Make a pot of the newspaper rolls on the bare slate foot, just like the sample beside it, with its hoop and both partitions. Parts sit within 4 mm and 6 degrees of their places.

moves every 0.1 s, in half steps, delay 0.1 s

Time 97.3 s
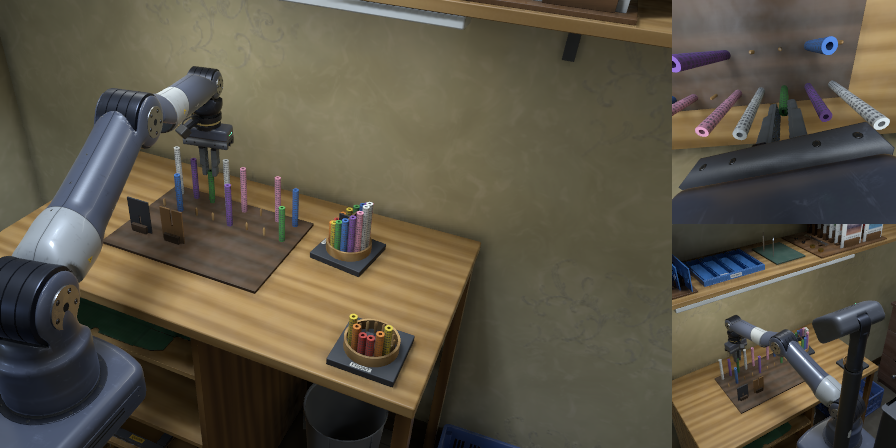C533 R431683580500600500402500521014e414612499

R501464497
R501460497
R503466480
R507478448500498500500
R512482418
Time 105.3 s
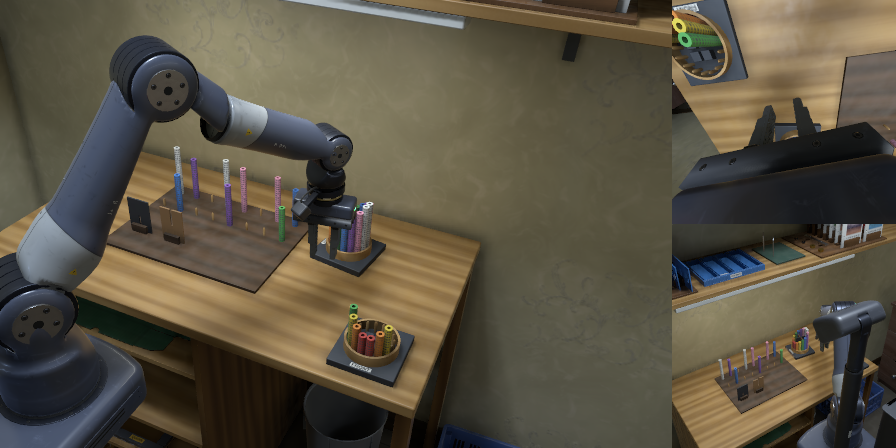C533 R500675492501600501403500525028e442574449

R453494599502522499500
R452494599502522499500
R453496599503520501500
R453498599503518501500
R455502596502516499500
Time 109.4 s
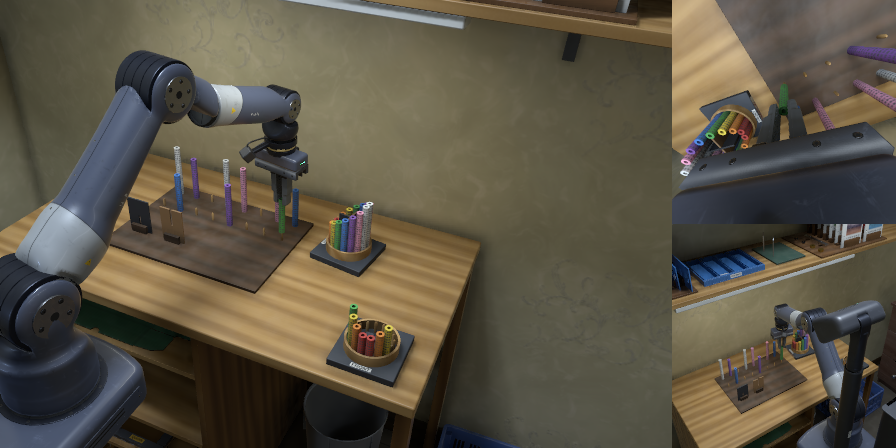C533 R479676540502600502416501555014e435586472

R554490414501512502500
R558490410500512500500
R561490404500514500500
R562490402500514500500
R561490404500514500500
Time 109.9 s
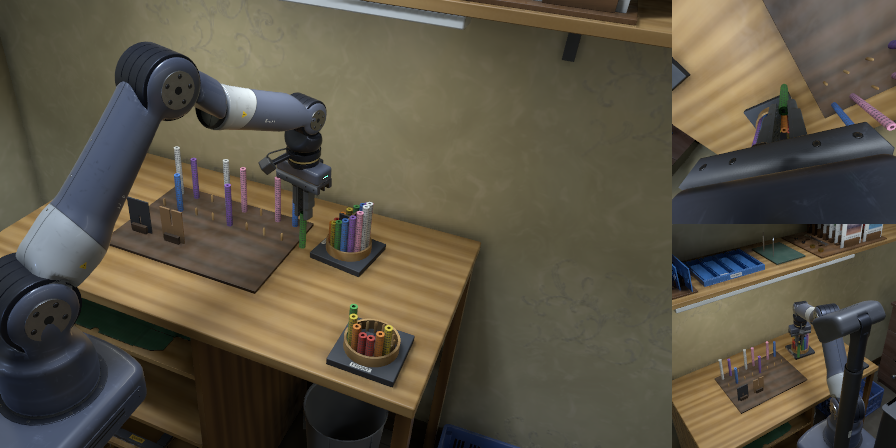C533 R492673519502600502423500563014e439580462

R560490407499514498500
R561490404499514498500
R561490404498514501500
R561490404498516501500
R559490405500516500500
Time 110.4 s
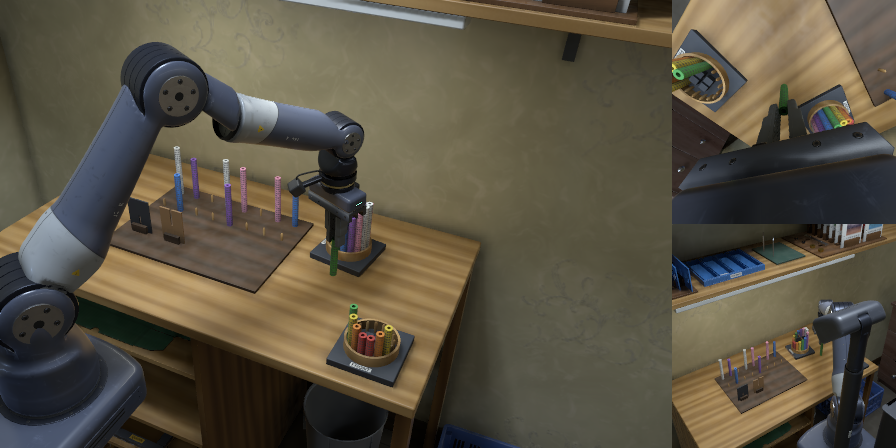C533 R511671491502600502433500574014e447577447

R559490405499514498500
R561492404499514498500
R559496405500514500500
R559498405500512500500
R553506416498510501500
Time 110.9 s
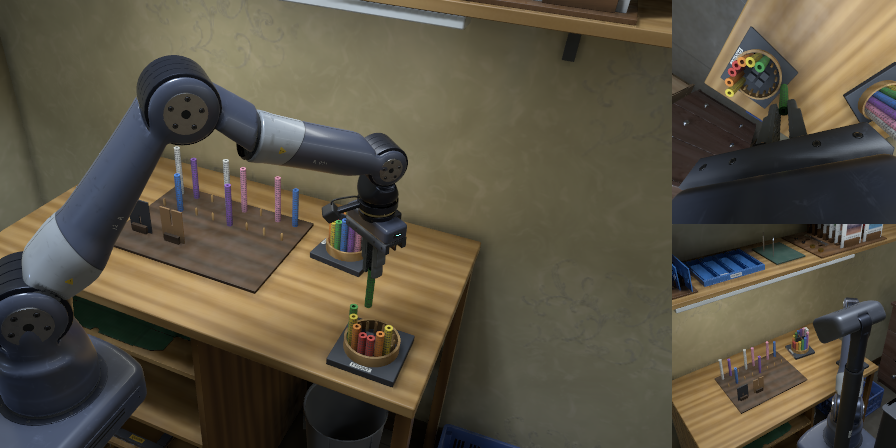C533 R526669467502600502443500582014e452578438

R545512430497508499500
R527516455499504498500
R511518478
R502514495
hold
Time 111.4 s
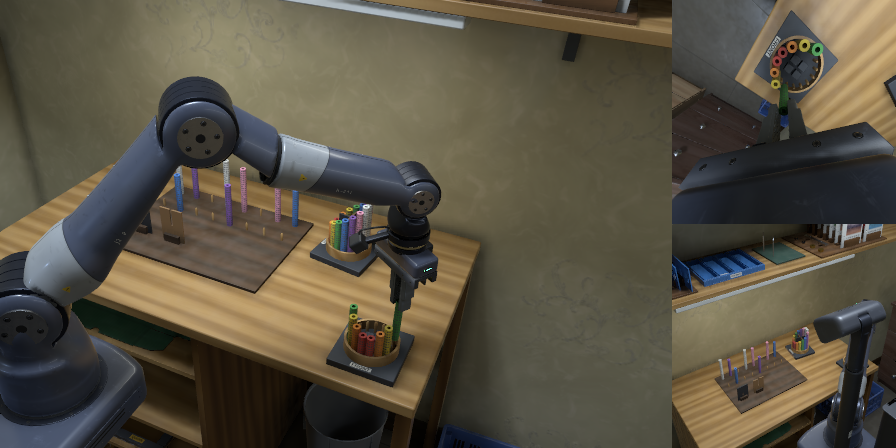C533 R536673451503600501448500585014e459582432

hold
hold
R497498499
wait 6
R498500501
R496500501
hold
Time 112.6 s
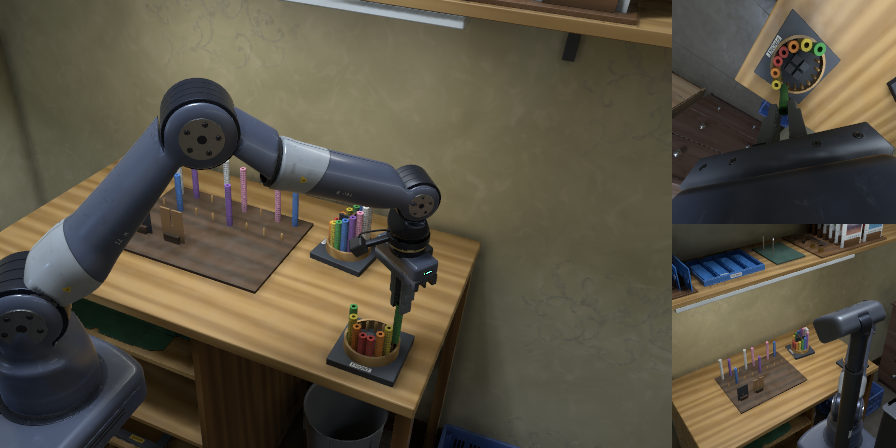C533 R536673452503600501448500585014e459582432

hold
hold
R493502494
R489506489
R492510490
R496512495
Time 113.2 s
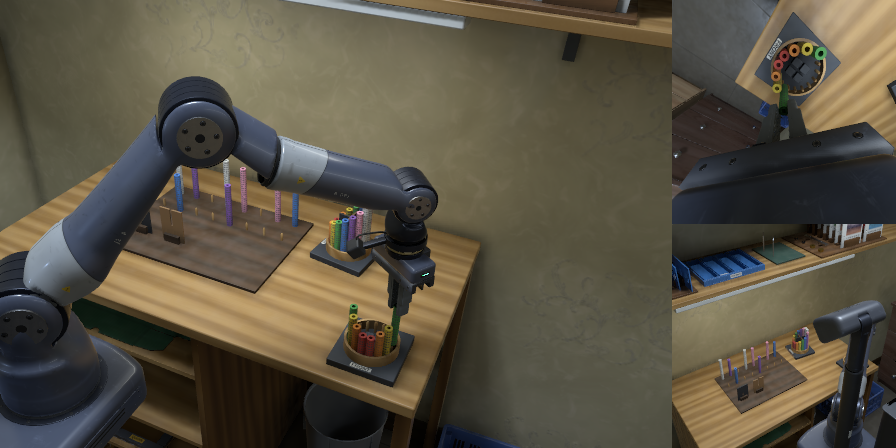C533 R534675450503600501447500585014e459581431

R497512499
R497510499
R498506501
hold
hold
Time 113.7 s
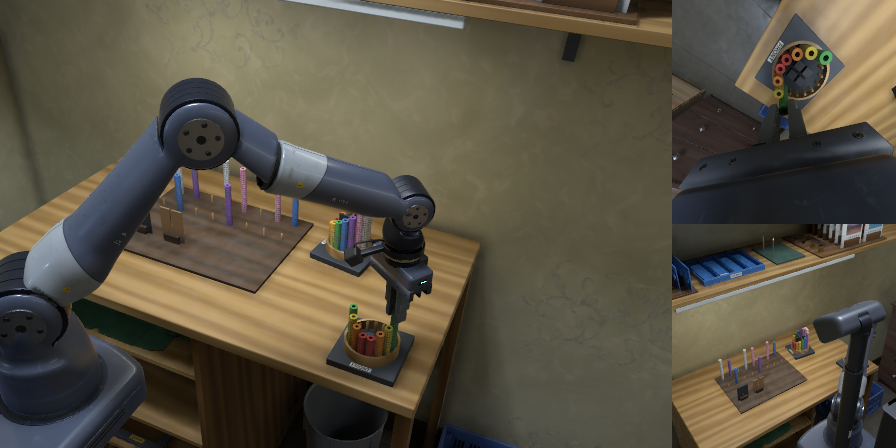C533 R534677450503600501447500585013e459582431

hold
hold
R500510500
R500522500
R500522500
R498514501
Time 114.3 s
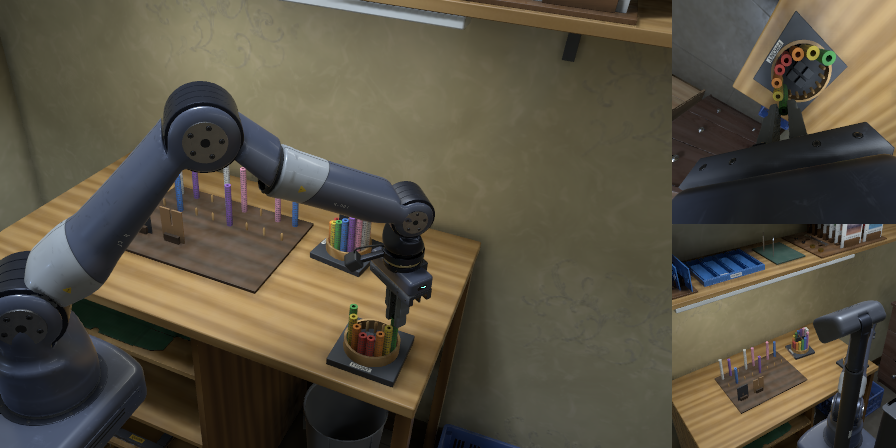C533 R534681450503600501447500585013e460583431

hold
R497502499500502500514
hold
R500500500500500500500
hold
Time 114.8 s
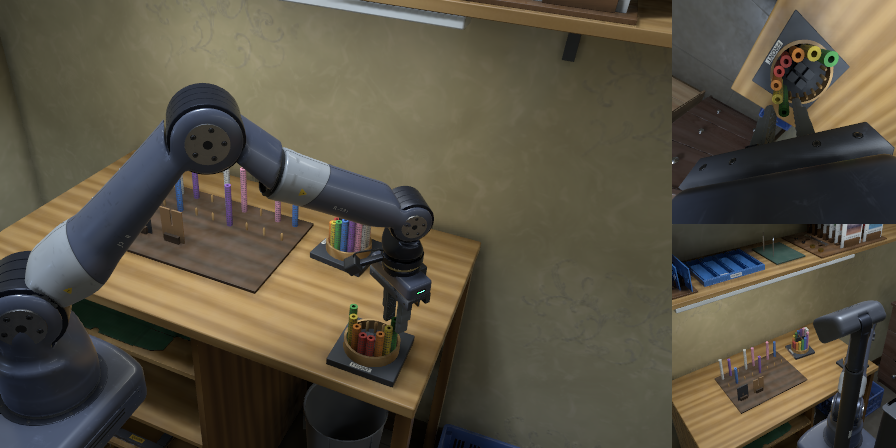C533 R534682450503600501448500586028e461584432

R498496501
R496484500
R491470504500500500492
R471468520500506500500
R448476538500510500500
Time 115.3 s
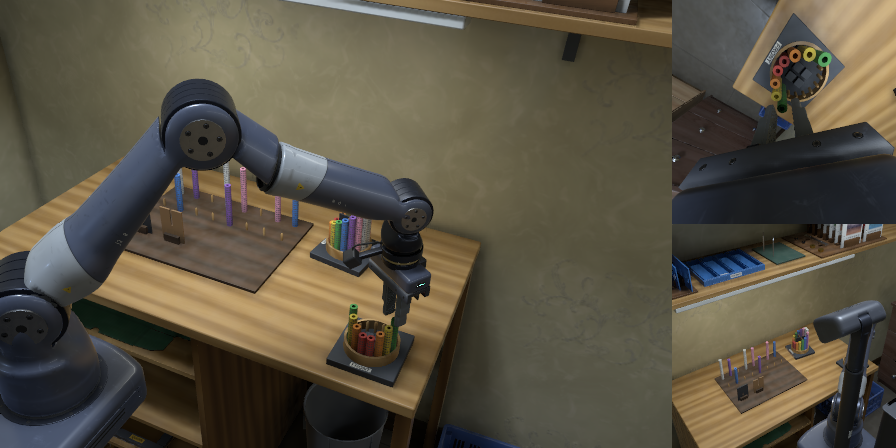C533 R532677452503600501450500586020e458581432

R428486551500516500500
R418494559501520502500
R413496563501520502500
R413498563501520502500
R413498561501520502500
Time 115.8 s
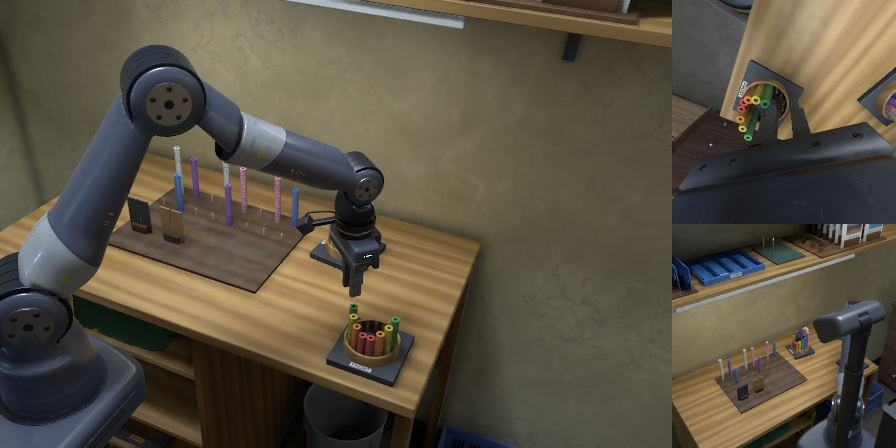C533 R510676468502600501465500594020e445572438

R413496561501520502500
R413496561501520502500
R413496561501522502500
R415498562501522502500
R415498562501520502500
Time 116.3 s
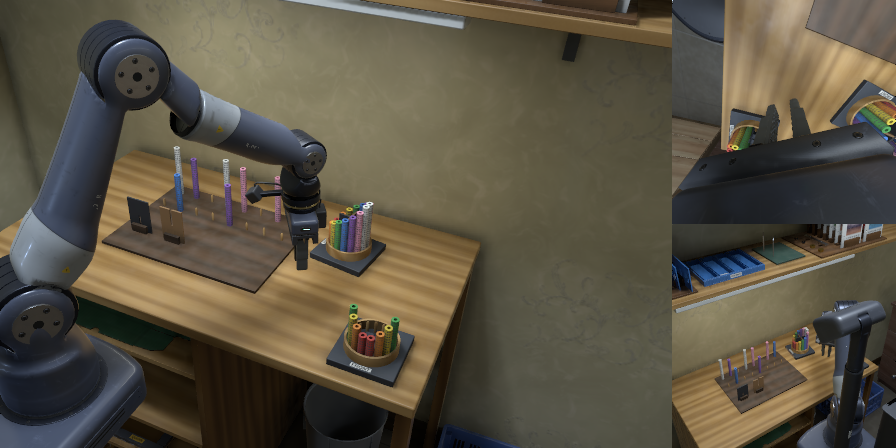C533 R486675485502600500485500599020e432567443

R413496561501520502500
R413496561501522502500
R413498561501522502500
R414498560501520502500
R414498560501520502500
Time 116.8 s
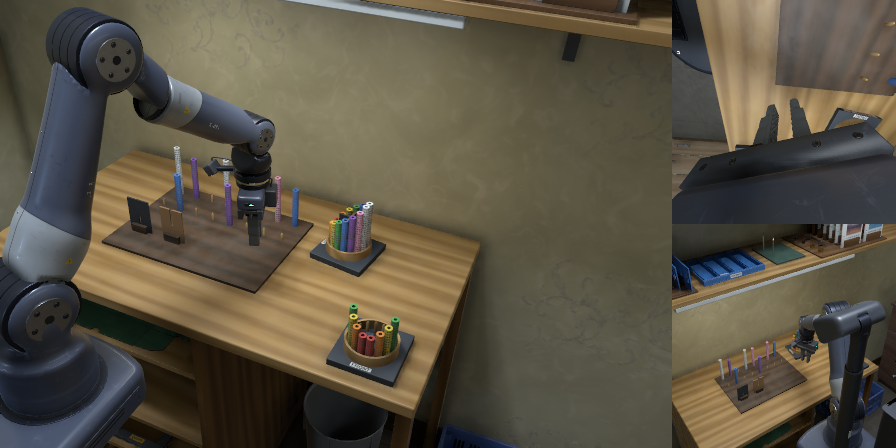C533 R465675501501600500503500600020e424565448

R414498560501522502500
R415496562501522502500
R415496562501520502500
R415498562501520502500
R414500560501520502500
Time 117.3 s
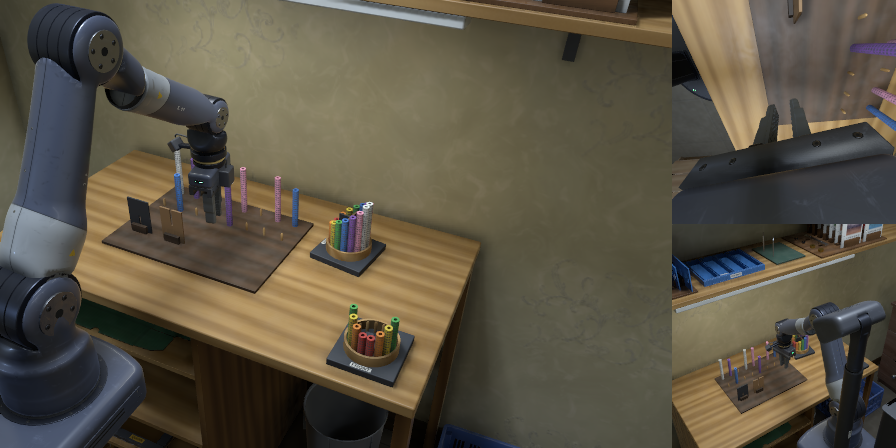C533 R441674518501600500522500598020e415566455

R416502560501520502500
R416504560501518502500
R424508552500514500500
R439512542500510500500
R463516526
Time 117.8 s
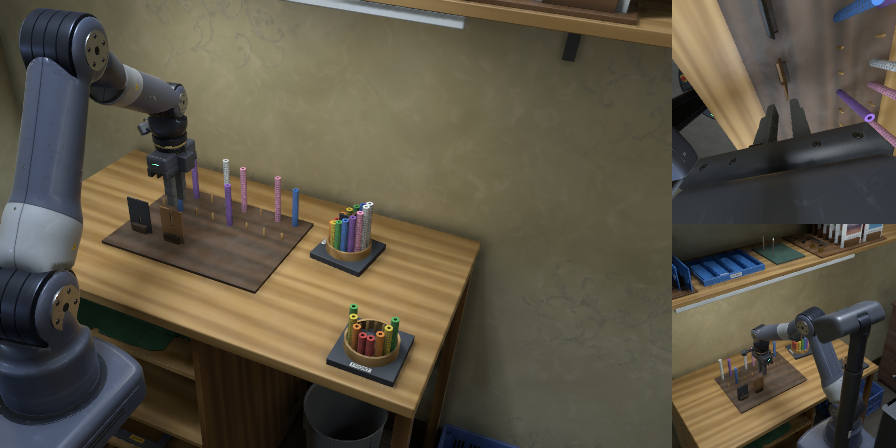C533 R418676535501600499538500592020e406571466

R485518510503502501500
R496512501
hold
R501500497
hold
hold
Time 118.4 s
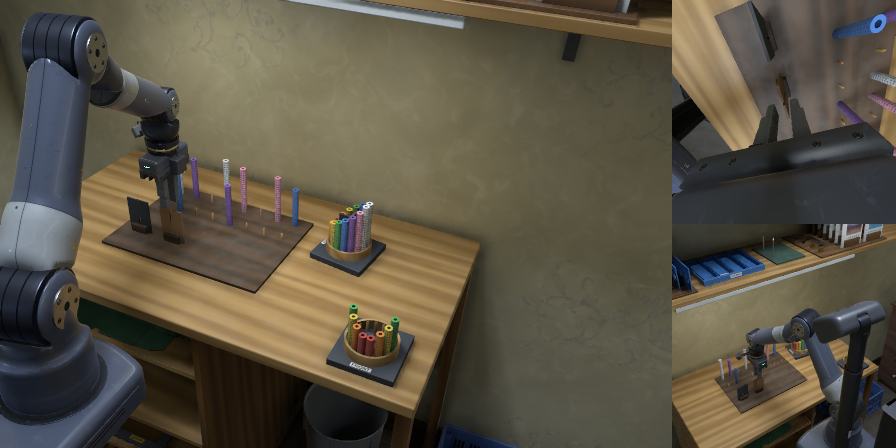C533 R416679536500600500539500592020e405572468

hold
hold
hold
R501498497
R503498497
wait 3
R501510497
R503524497
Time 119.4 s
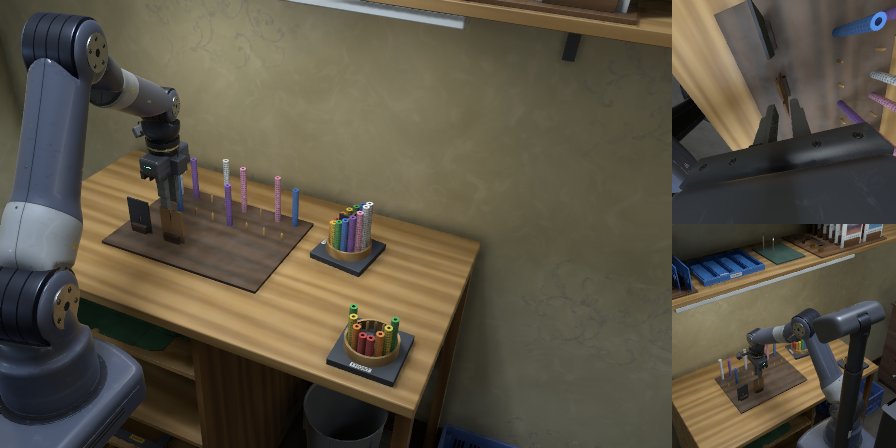C533 R416679536500600500539499592020e405573468

R502530495
R501530497
R499528498
R499526498
hold
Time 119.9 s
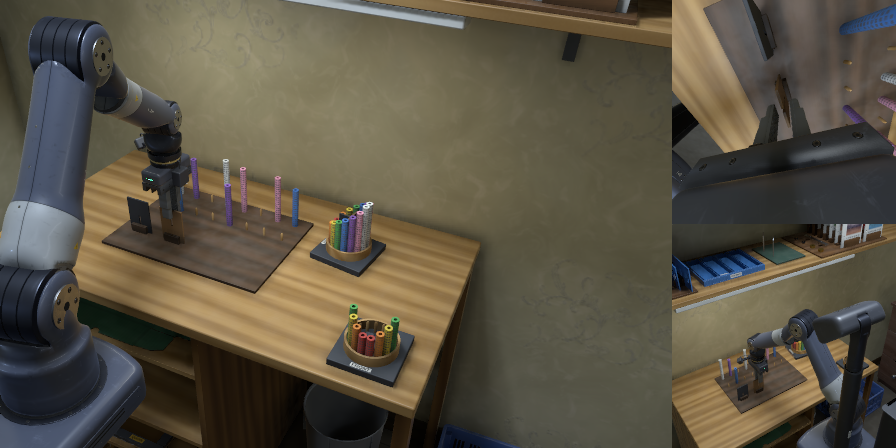C533 R417687536500600500539500592020e406576472

R501502497
hold
R501500497500500500480
hold
hold
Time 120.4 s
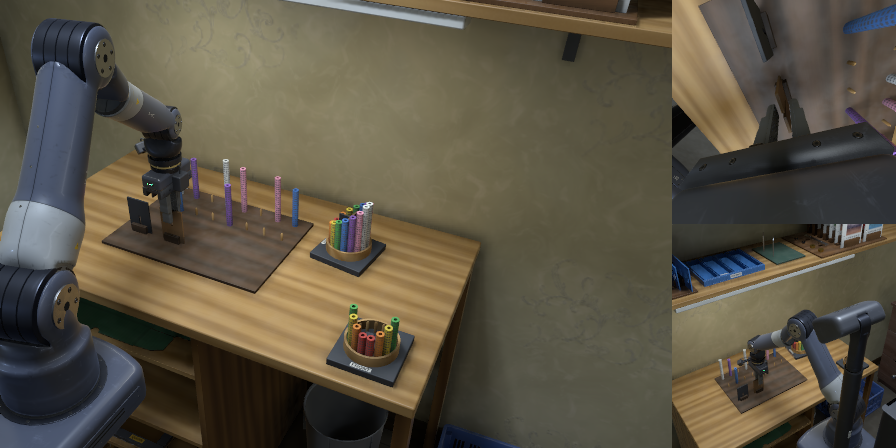C533 R417689536500600500539500592010e406576473

hold
R499498498
hold
R499488498
R501470497
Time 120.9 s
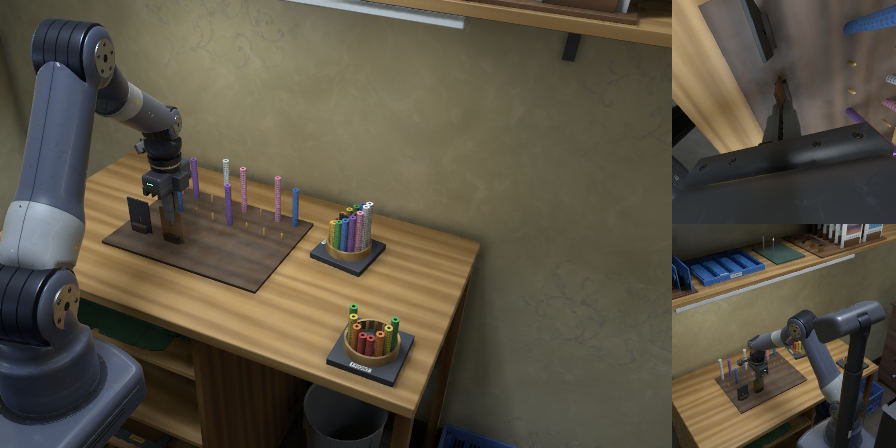C533 R416688536500600500539500592003e406575472

R502452499
R502440499
R499424498
R499408498
R510414492
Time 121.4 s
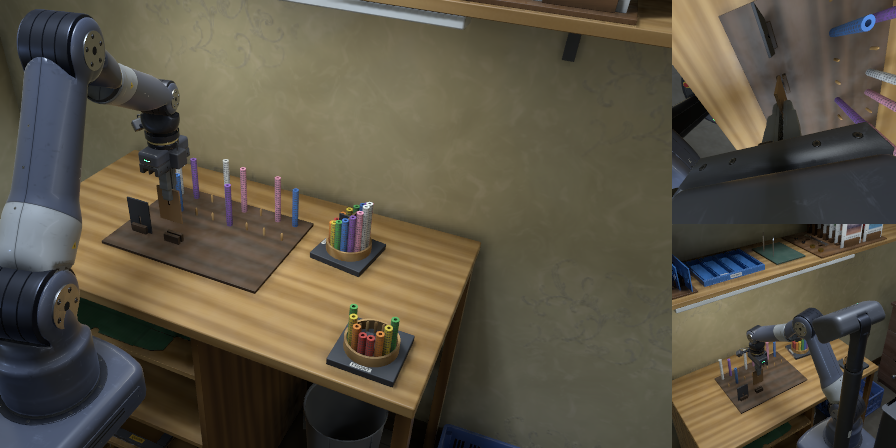C533 R416672536500600500539499592003e405571466

R527440481
R549468465
R572488447
R584498436
R590498434500500500500
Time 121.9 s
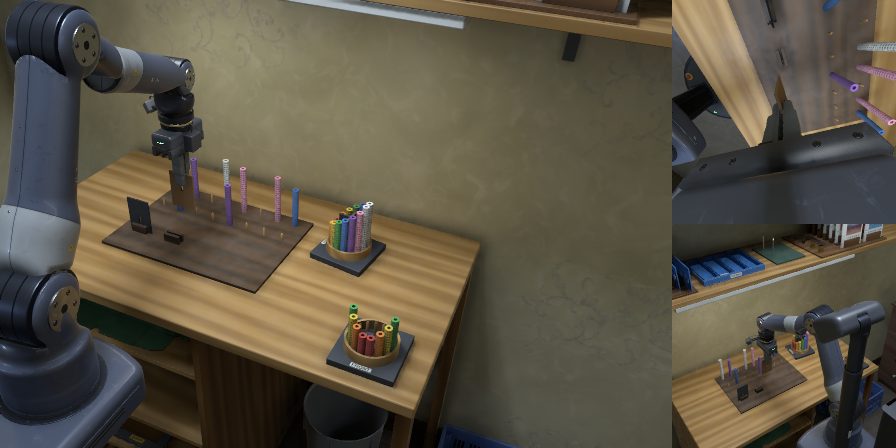C533 R431661525500600500539500592003e409565454

R592498433
R590500434
R588500434
R590500434
R590500434
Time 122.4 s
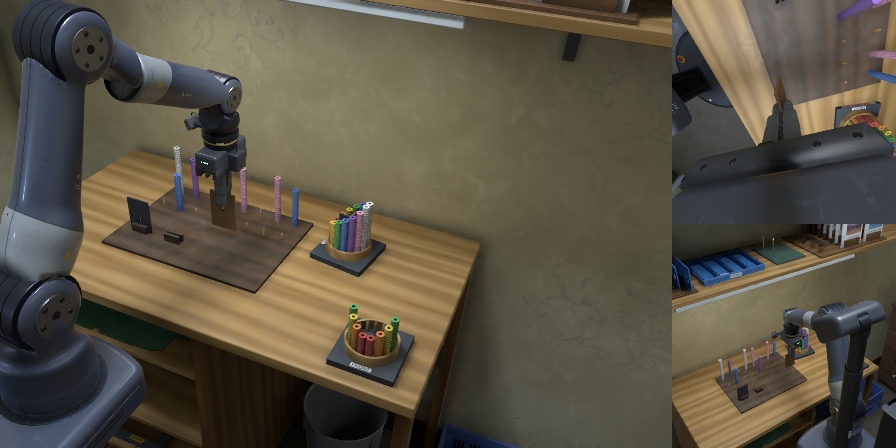C533 R456661507500600501539500592003e416563445

R590500434
R590498434
R590500434
R590500434
R588500434
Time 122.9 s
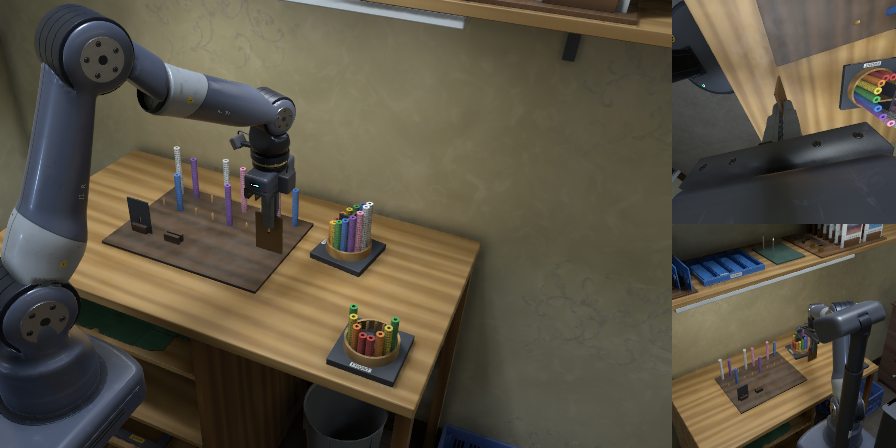C533 R480661489499600500539500592003e425563440

R588500434
R588500434
R588500434
R588500434
R590500434
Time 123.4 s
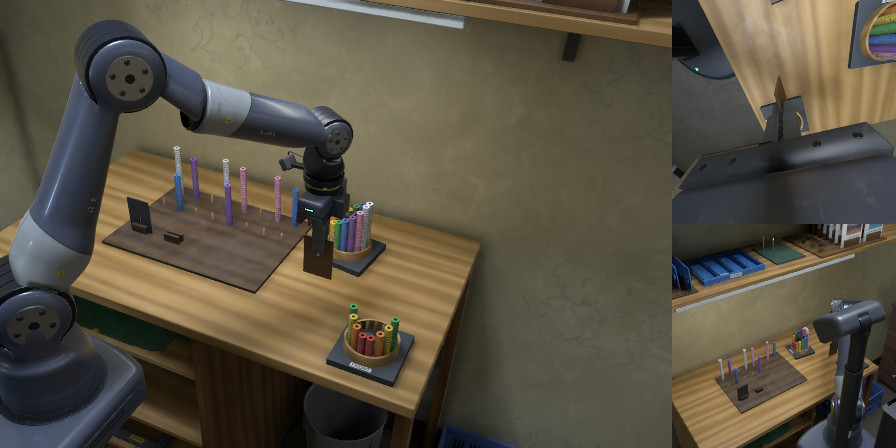C533 R505662471499600500539500592003e438568437

R586500435
R581500439
R571500446
R551502460
R525506481
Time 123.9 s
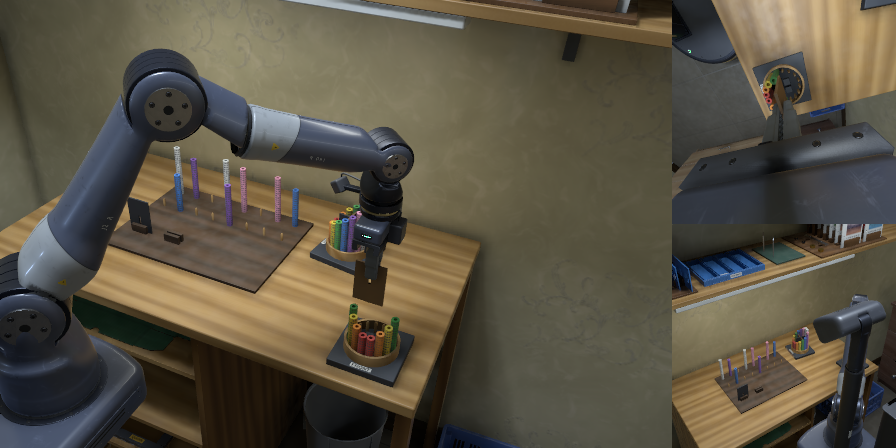C533 R525662456499600500539500592003e450575433

R508514493
R499524498
R498536501
R498542501
R497544499
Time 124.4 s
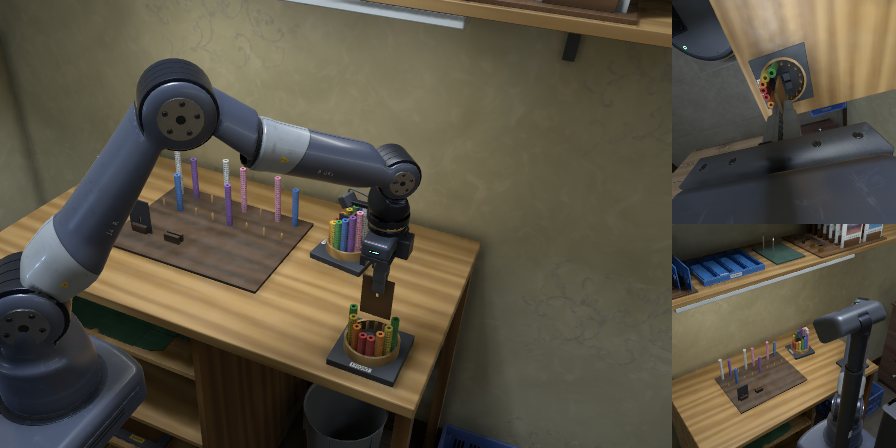C533 R526670456500600500539500592003e453577433

R497542499
R498540501
R498538501
R500528500
hold
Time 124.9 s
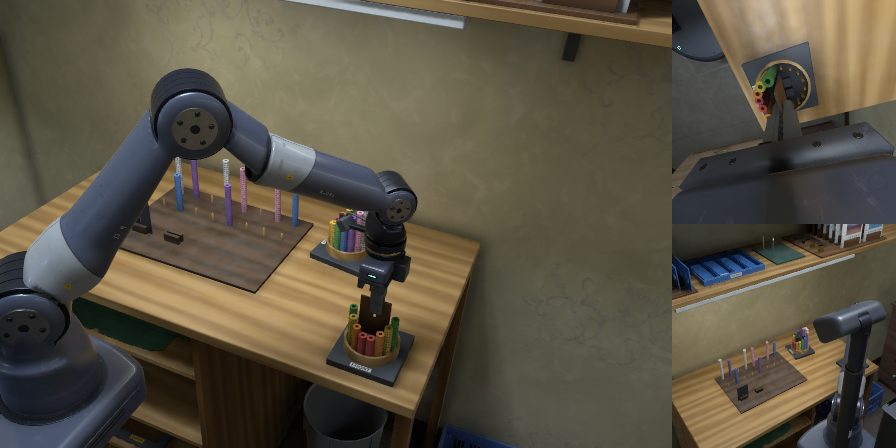C533 R526680456500600500539500592003e456580434

hold
hold
R497498499
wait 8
R496500500
hold
R498498501
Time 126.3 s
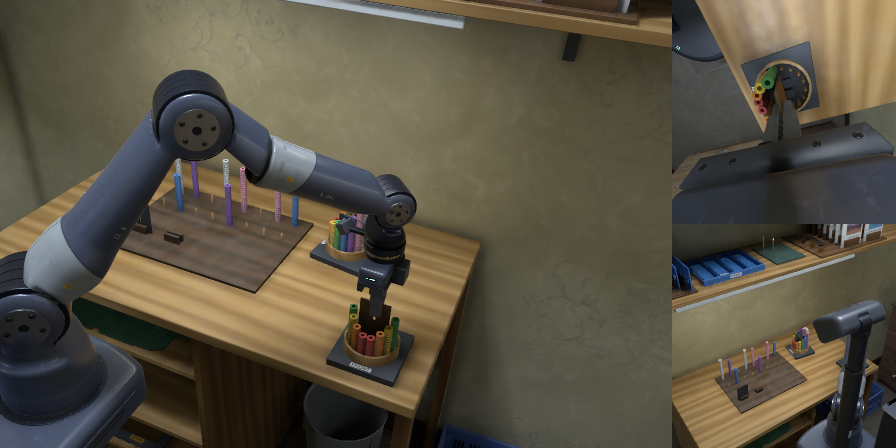C533 R526681456500600500539500592003e457580434

hold
hold
R499506498
R501510497
R501512497
R500512500
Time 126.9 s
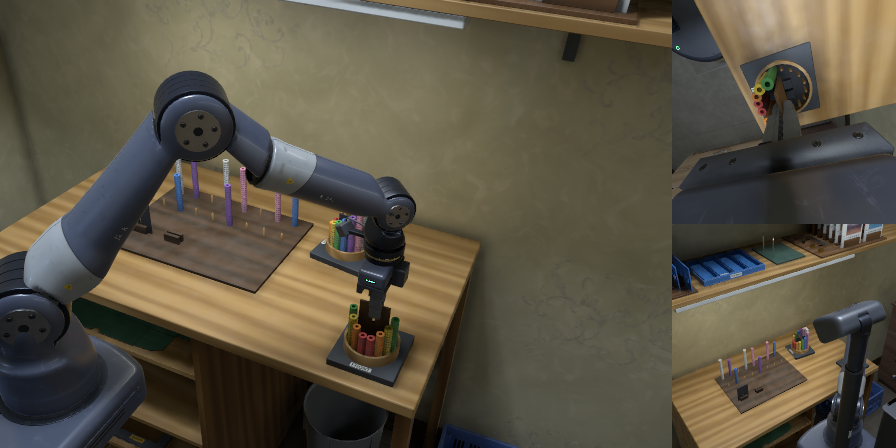C533 R526682456500600500539500592003e458581434

R499518498
R499520498
R497514499
hold
hold
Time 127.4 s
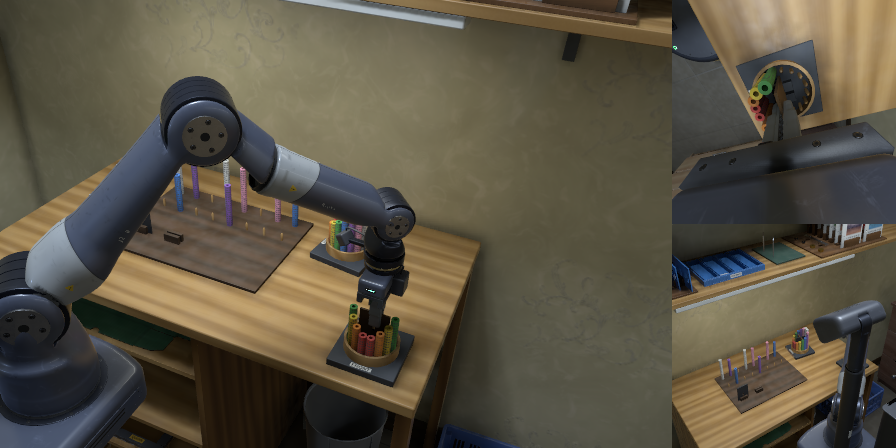C533 R526687456500600500539500592003e459583435

hold
hold
R500498500500500500510
R500498500500500500509
hold
hold
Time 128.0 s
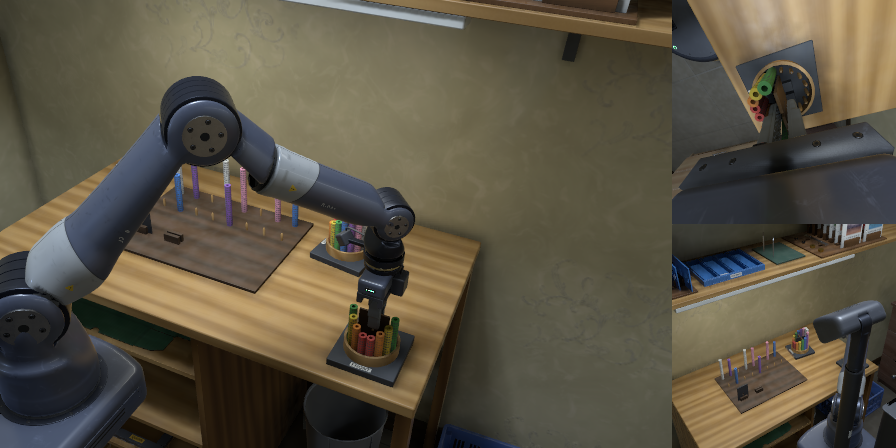C533 R526686456500600500539500592012e459583435

R497488499
R497468499
R496456501
R493456505
R474466517500500500508
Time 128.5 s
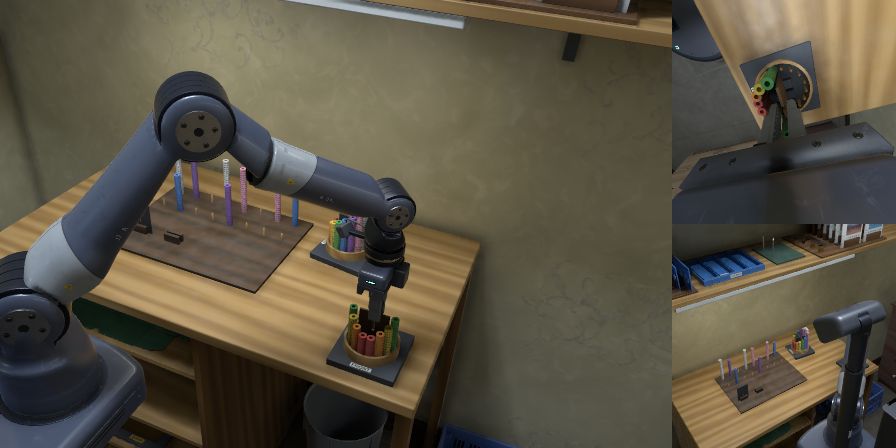C533 R526681456500600500539500592012e457580434

R447482534
R426492551
R415494558
R410492560
R407492563
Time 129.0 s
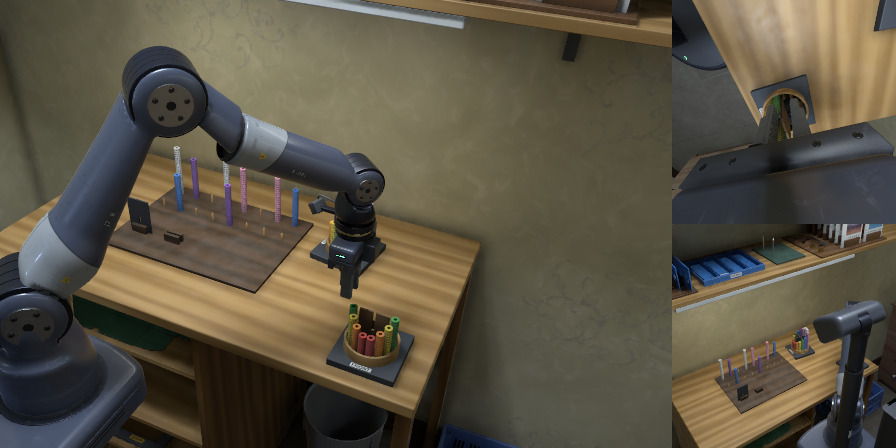C533 R509676468500600500539500592020e443571438

R409494563
R407494563
R409492563
R407492563
R408494561
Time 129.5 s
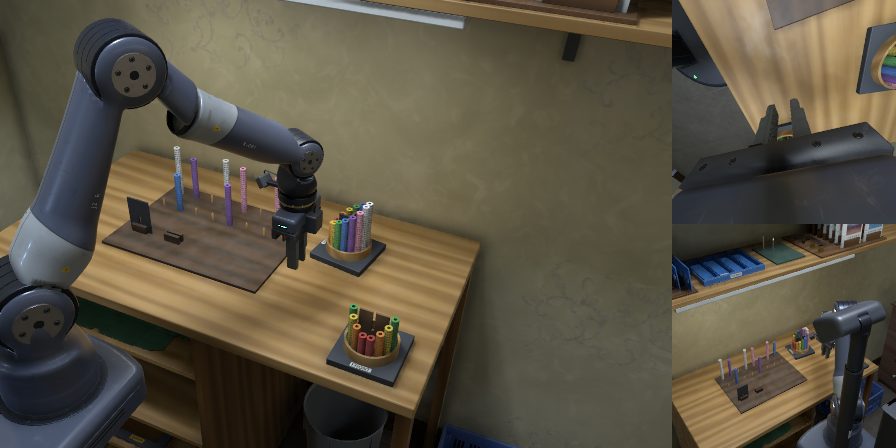C533 R484674485500600500539500592020e429566443

R408494561
R409492563
R409492563
R409494563
R408494561
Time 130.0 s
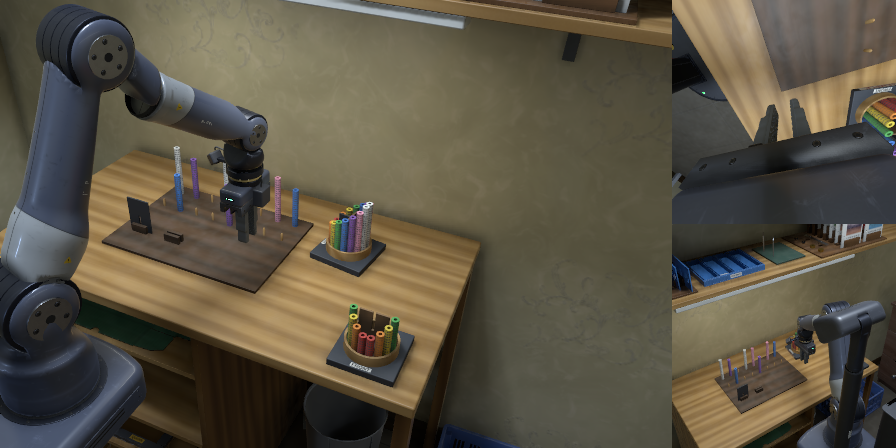C533 R459673502501600500539500592020e418564448

R409494563
R411492562
R411494562
R408494561
R410494560
